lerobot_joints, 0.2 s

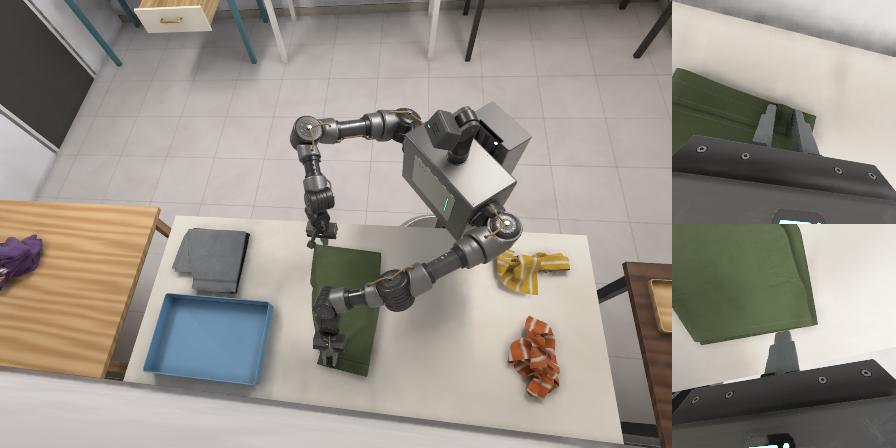R joints 111 17 -112 101 -67 14 -57, 532 -117 913, 5 7 -100, 77 -63 0, 0. L joints 91 0 -125 40 -70 -11 6, 748 261 821, 39 48 -79, 78 -63 0, 24. Torso joints 650. Base. Camera 643 477 2270, -12 -42 -90, -85 51 -12
{"right_j1.pos": 111.1, "right_j2.pos": 17.2, "right_j3.pos": -111.9, "right_j4.pos": 100.9, "right_j5.pos": -66.8, "right_j6.pos": 14.5, "right_j7.pos": -56.9, "right_grip.pos": 0, "left_j1.pos": 91.0, "left_j2.pos": 0.2, "left_j3.pos": -125.4, "left_j4.pos": 40.5, "left_j5.pos": -70.3, "left_j6.pos": -11.0, "left_j7.pos": 5.9, "left_grip.pos": 21, "t1.pos": 649.6, "forward.pos": 0.0, "left.pos": 0.0, "turn_left.pos": 0.0}

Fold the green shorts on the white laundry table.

{"right_j1.pos": 111.1, "right_j2.pos": 17.2, "right_j3.pos": -112.0, "right_j4.pos": 100.7, "right_j5.pos": -66.8, "right_j6.pos": 14.5, "right_j7.pos": -57.1, "right_grip.pos": 0, "left_j1.pos": 90.1, "left_j2.pos": -1.2, "left_j3.pos": -126.1, "left_j4.pos": 37.2, "left_j5.pos": -69.9, "left_j6.pos": -9.9, "left_j7.pos": 4.5, "left_grip.pos": 19, "t1.pos": 649.4, "forward.pos": 0.0, "left.pos": 0.0, "turn_left.pos": 0.0}
